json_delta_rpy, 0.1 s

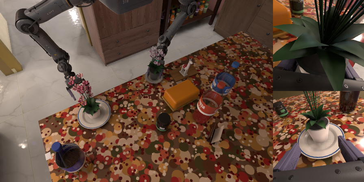R 162 -484 102, 92 5 -40, 5 -100 0, 94. L 270 17 45, 53 -77 -37, -82 -57 0, 81. Base. Camera 849 -533 942, -49 33 -81, 58 82 -1

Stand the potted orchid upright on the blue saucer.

{"left": {"grip": 1.00}}
